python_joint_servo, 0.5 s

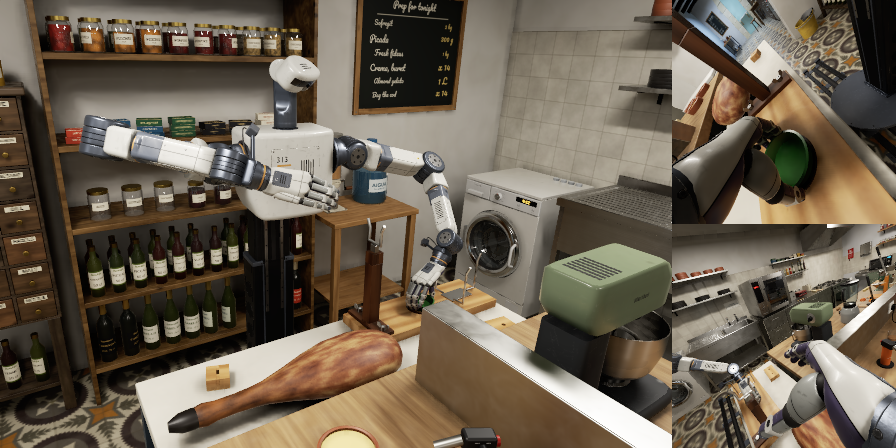R joints 135 62 -130 118 -9 34 170, 430 -91 512, -40 72 -56, 81 57 14, 96, tips 16 -12 123, 21 106 124, 4 106 125, -12 107 121, -28 104 102. L joints -3 79 -36 102 115 -44 -98, 336 368 55, 9 0 -100, -5 100 0, 81, tips 15 -1 124, 20 -98 125, 3 -95 126, -13 -92 122, -27 -92 108. Torso joints 818. Base. Camera 1429 -593 841, -82 46 -34, 49 87 3
right.servo_j([2.358, 1.084, -2.270, 2.059, -0.163, 0.592, 2.966])
right.gripper.move(0.096)
right.move_thumb(0.016, -0.012, 0.123)
right.move_index(0.021, 0.106, 0.124)
right.move_middle(0.004, 0.106, 0.125)
right.move_ring(-0.012, 0.107, 0.121)
right.move_little(-0.028, 0.104, 0.102)
left.servo_j([-0.055, 1.372, -0.634, 1.780, 2.001, -0.766, -1.710])
left.gripper.move(0.081)
left.move_thumb(0.015, -0.001, 0.124)
left.move_index(0.020, -0.098, 0.125)
left.move_middle(0.003, -0.095, 0.126)
left.move_ring(-0.013, -0.092, 0.122)
left.move_little(-0.027, -0.092, 0.108)
torso.move(0.818)
base.move(0.000, 0.000, 0.000)

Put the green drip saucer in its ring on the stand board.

right.servo_j([2.359, 1.085, -2.271, 2.060, -0.164, 0.592, 2.966])
right.move_thumb(0.016, -0.011, 0.123)
right.move_index(0.021, 0.106, 0.125)
right.move_middle(0.004, 0.107, 0.125)
right.move_ring(-0.012, 0.106, 0.121)
right.move_little(-0.028, 0.103, 0.102)
left.servo_j([-0.057, 1.379, -0.634, 1.788, 2.000, -0.762, -1.705])
left.gripper.move(0.069)
left.move_thumb(0.016, -0.007, 0.126)
left.move_index(0.020, -0.091, 0.127)
left.move_middle(0.004, -0.095, 0.126)
left.move_ring(-0.012, -0.091, 0.122)
left.move_little(-0.028, -0.094, 0.107)
